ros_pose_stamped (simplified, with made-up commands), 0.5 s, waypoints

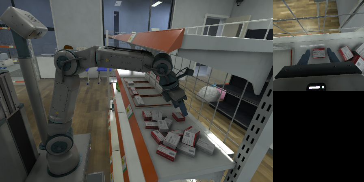R 599 -121 1003, 50 1 -86, 2 -100 0, 60. Base. Camera 290 -561 1280, 22 90 -38, 98 -21 5
pose: {position: {x: 0.5988, y: -0.1207, z: 1.0028}, orientation: {x: -0.966, y: -0.009, z: -0.260, w: 0.002}}
gripper: {position: 0.0599}
base: {forward: 0.0000, left: 0.0000, turn_left: 0.000}

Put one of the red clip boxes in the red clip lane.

pose: {position: {x: 0.5982, y: -0.1210, z: 0.9778}, orientation: {x: -0.966, y: -0.010, z: -0.260, w: 0.002}}
base: {forward: 0.0003, left: 0.0000, turn_left: 0.000}
